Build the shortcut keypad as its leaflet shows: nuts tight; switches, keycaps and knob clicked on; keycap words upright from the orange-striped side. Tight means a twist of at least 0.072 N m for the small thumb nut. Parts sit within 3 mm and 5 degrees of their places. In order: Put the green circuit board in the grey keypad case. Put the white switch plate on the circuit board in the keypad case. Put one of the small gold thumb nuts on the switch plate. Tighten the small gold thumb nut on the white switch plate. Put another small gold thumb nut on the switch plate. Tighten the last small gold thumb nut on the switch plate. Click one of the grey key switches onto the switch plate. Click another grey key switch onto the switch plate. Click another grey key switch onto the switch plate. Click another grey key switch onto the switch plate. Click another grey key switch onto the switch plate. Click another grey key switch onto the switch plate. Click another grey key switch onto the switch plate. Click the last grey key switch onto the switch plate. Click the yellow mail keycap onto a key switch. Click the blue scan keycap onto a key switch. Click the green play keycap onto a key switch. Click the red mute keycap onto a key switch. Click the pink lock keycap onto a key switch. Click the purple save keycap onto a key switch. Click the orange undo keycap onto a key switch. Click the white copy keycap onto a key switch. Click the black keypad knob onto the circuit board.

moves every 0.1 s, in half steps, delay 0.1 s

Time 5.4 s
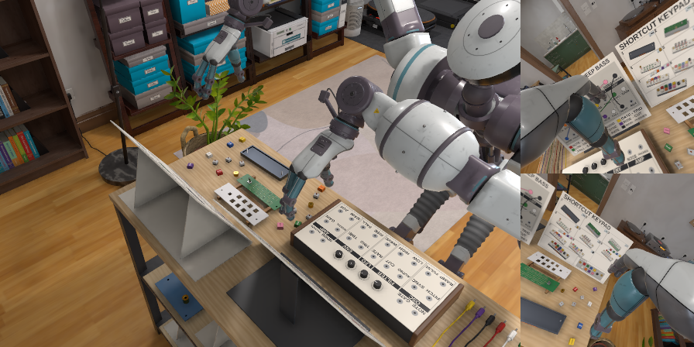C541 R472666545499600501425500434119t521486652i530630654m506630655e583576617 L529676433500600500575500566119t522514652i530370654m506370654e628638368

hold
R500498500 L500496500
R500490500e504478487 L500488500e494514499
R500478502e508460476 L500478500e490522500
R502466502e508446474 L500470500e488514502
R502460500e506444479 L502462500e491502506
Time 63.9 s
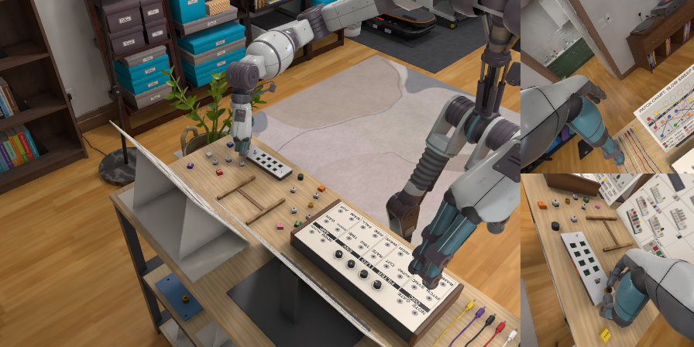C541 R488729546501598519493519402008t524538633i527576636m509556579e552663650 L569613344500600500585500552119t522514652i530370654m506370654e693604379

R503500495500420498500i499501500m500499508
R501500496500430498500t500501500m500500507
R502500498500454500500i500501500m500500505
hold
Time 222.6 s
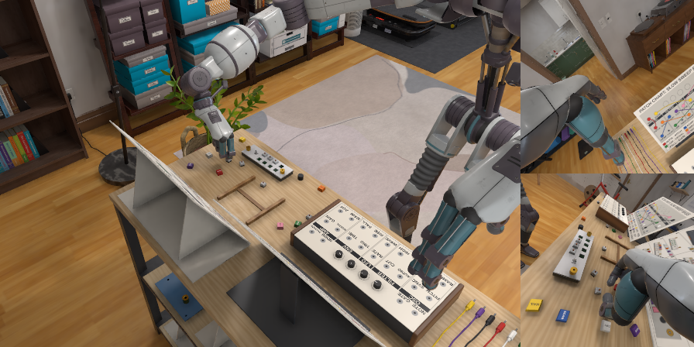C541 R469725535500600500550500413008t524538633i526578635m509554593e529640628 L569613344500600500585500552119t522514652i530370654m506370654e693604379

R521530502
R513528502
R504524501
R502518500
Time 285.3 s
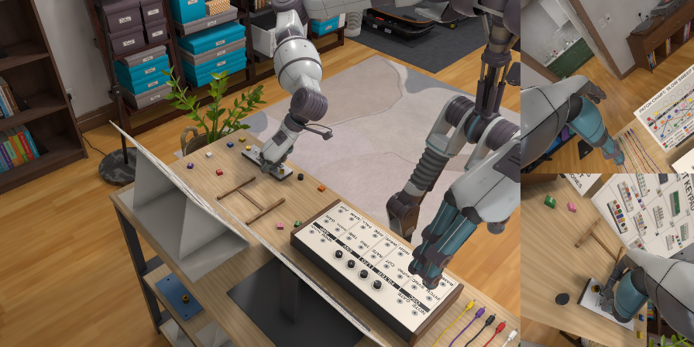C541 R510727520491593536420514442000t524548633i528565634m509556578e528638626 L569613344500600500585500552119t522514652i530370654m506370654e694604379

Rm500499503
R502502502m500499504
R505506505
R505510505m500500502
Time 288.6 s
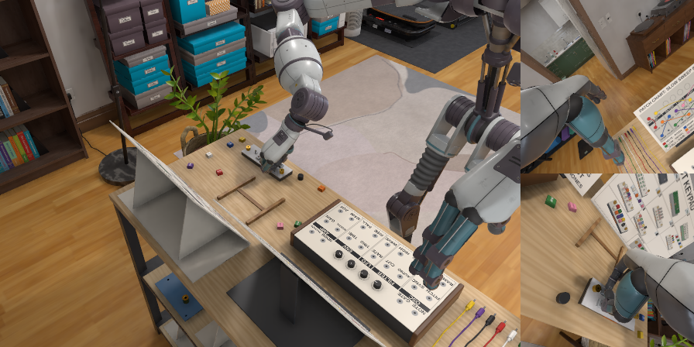C541 R510727520490593535420514442000t524547633i528564634m509556579e528638626 L569613344500600500585500552119t522514652i530370654m506370654e693604379

R496498503
R498500502
hold
Rt501505498i500497499
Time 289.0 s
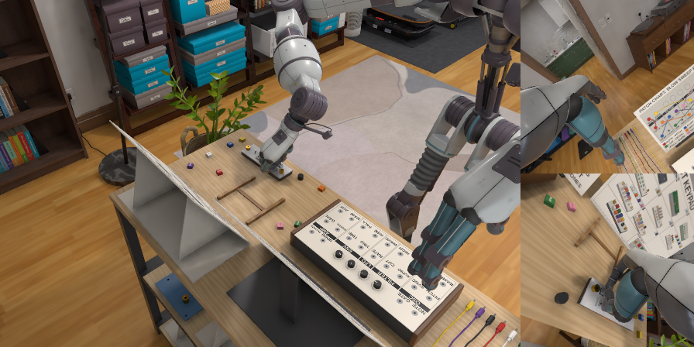C541 R510727520490593536420514442000t524548633i528565635m509556579e528638626 L569613344500600500585500552119t522514652i530370654m506370654e693604379

Rt501503499i500498499m500500501
Rm500499502
R500502500m500499503
R502504498m500499503
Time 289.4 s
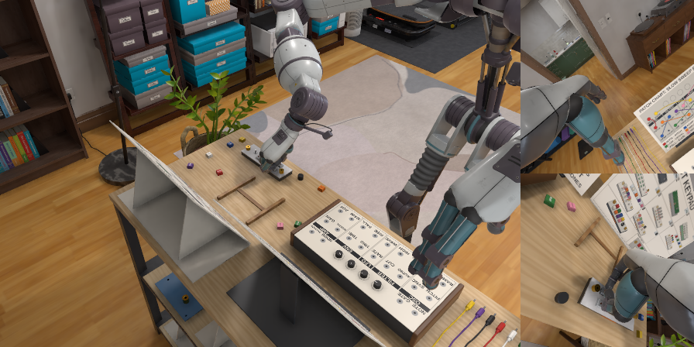C541 R510727521490593536420514442000t524548633i528565635m509555580e528638626 L569613344500600500585500552119t522514652i530370654m506370654e693604379

R505506495
R505508495m500500502
R504510497t501504498m500500501
Ri501497499m500500499
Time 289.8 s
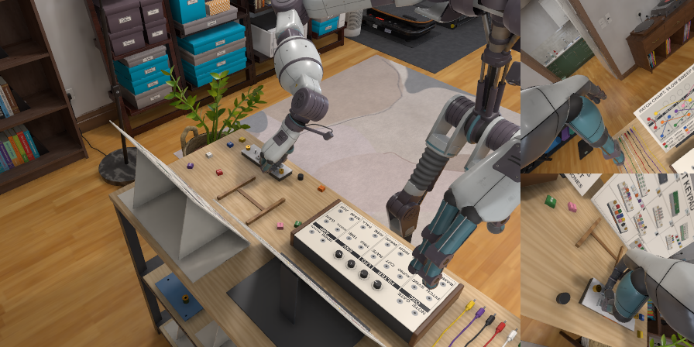C541 R510727520490593536419514442000t523548633i528565635m509555583e528638626 L569613344500600500585500552119t522514652i530370654m506370654e693604379

R502510500t502505498m500501498
Rt502506498i501496498m500501497
Rm500501497
Ri500495498
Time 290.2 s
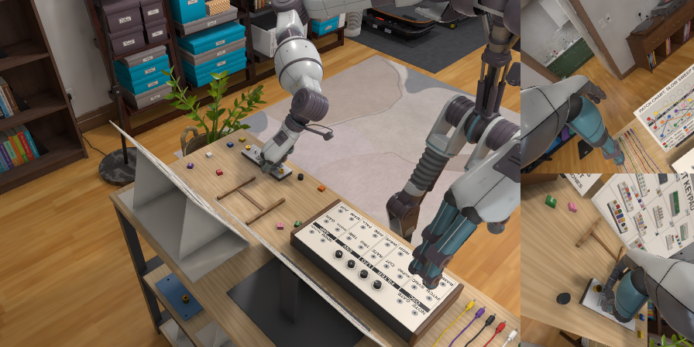C541 R510727520490593535419514442000t523548633i528565635m509556581e528638626 L569613344500600500585500552119t522514652i530370654m506370654e693604379

hold
Rm500500499
R500504500
R500498500
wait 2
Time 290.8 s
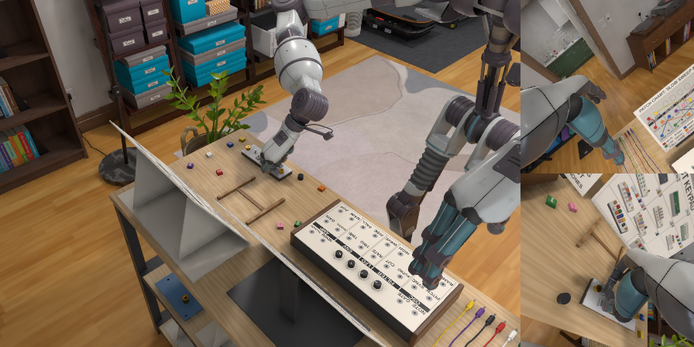C541 R511727520491593536420514442000t523548633i528565635m509556579e528638626 L569613344500600500585500552119t522514652i530370654m506370654e694604379

Ri501497498
Rt502503498i500498499m500500501
Rm500499503
Rm500499504
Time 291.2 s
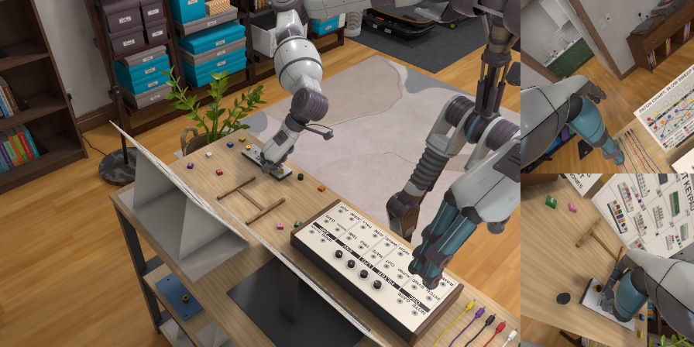C541 R511727520490593536420514442000t523548634i528565635m509556579e528638626 L569613344500600500585500552119t522514652i530370654m506370654e694604379

hold
R498502500m500500502
R494504501
R494508501
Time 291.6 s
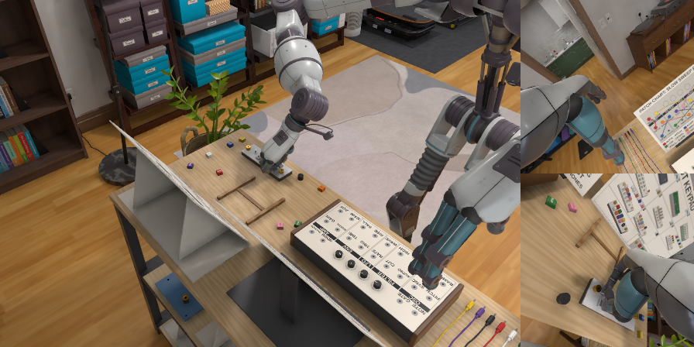C541 R510727520490593536420514442000t524548633i528565635m509555583e528638626 L569613344500600500585500552119t522514652i530370654m506370654e694604379

R496510501t502504499
R498510502t502505498i501497498m500500499
Rt502506498m500500498
Rm500501497
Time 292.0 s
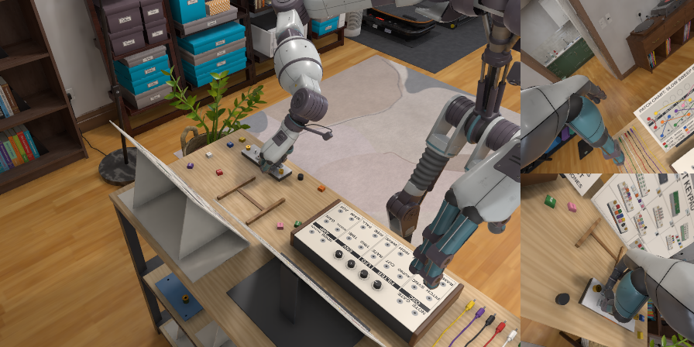C541 R510727520490593535420514442000t524547633i528565635m509555583e528639626 L569613344500600500585500552119t522514652i530370654m506370654e694604379

Rt502507497i501496498m500501497
hold
hold
R496504501m500500499
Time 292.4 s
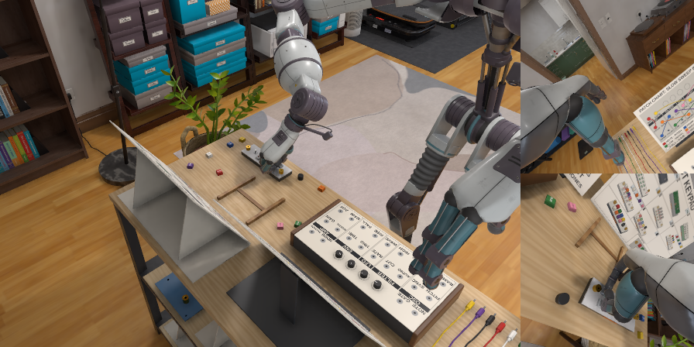C541 R510727520490593535420514442000t524547633i529565635m509556580e528639626 L569613344500600500585500552119t522514652i530370654m506370654e693604379

R496498501
hold
hold
Rt501506498
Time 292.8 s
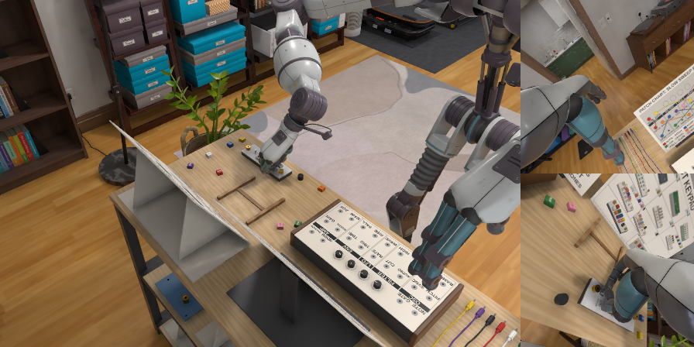C541 R510727520490593536420514442000t524548633i529565635m509556579e528638626 L569613344500600500585500552119t522514652i530370654m506370654e693604379

Rt501507498i500495498
Rt501505498i500496498
Rt501504498i500497498m500500501
R500502502t502505498i501496498
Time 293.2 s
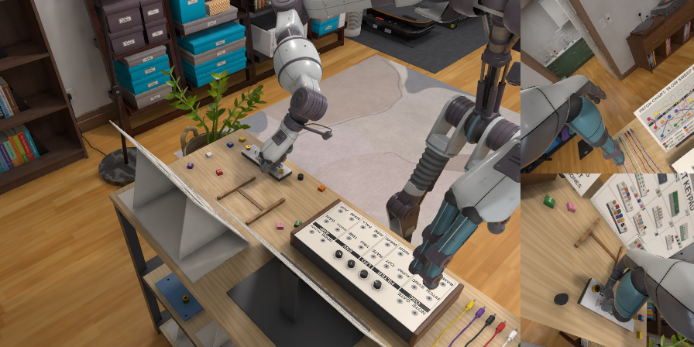C541 R510726520490593536420514442000t524548633i528565635m509556579e528638626 L569613344500600500585500552119t522514652i530370654m506370654e694604379

R504504501
R508506501t502506497i501495497
R508508501t501504498i500497498m500500499
R506512499500500500500t501505498i500496498
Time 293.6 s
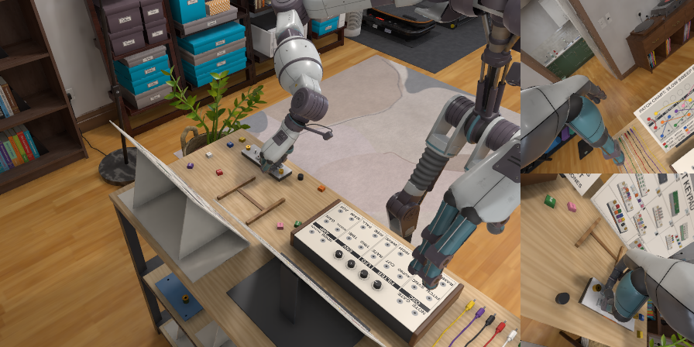C541 R510727520490593536419514442000t524548633i528565635m509556580e528639626 L569613344500600500585500552119t522514652i530370654m506370654e693604379

hold
Rt502506497i501495498
R504510501
hold
hold
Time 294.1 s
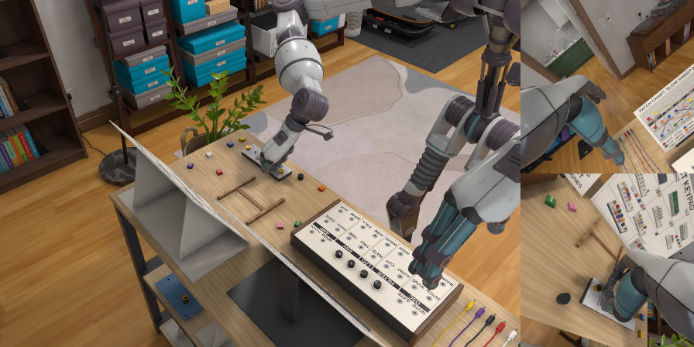C541 R510727520490593535419513442000t524548633i528565635m509556579e528639626 L569613344500600500585500552119t522514652i530370654m506370654e693604379

hold
R504504501
R504500501
R504498499
hold
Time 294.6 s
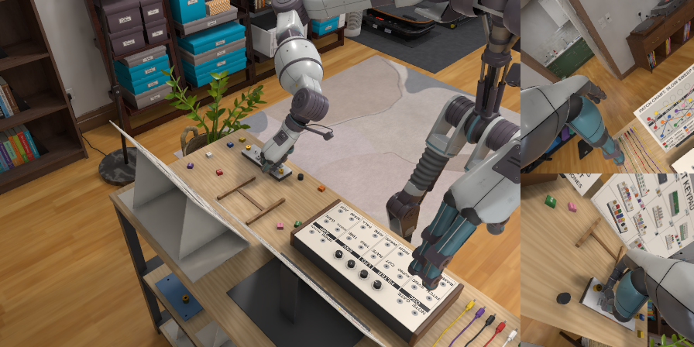C541 R511727520490593535419514442000t524548633i528566635m509556579e528639626 L569613344500600500585500552119t522514652i530370654m506370654e693604379

hold
hold
hold
hold
